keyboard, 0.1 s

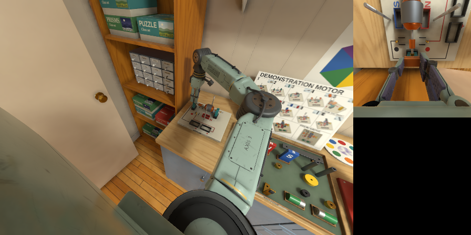R 120 450 604, -1 100 0, -52 0 -85, 36. Base. Camera 560, 0 72 69, 100 0 0

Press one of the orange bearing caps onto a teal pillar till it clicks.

> d1 f2 x10
